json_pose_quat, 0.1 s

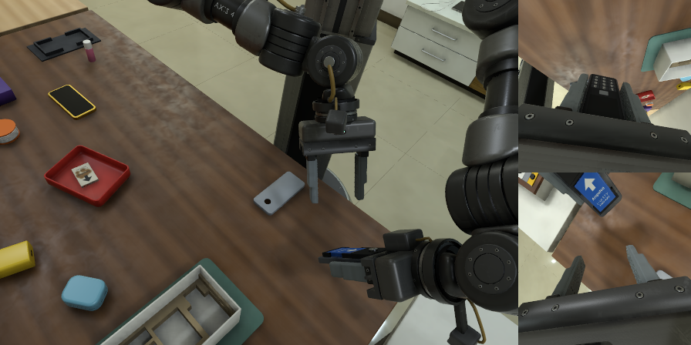R 451 50 133, 50 27 -82, 28 -95 -14, 64. L 569 86 128, -31 -49 -82, 58 -78 24, 49. Base. Camera 827 -41 588, -64 -7 -77, -22 97 10
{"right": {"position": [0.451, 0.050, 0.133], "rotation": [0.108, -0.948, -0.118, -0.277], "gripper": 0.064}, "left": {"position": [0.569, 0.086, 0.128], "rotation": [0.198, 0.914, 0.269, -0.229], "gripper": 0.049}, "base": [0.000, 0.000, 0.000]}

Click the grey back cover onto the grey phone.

{"right": {"position": [0.425, 0.031, 0.117], "rotation": [0.095, -0.980, 0.010, -0.175]}, "left": {"gripper": 0.040}}
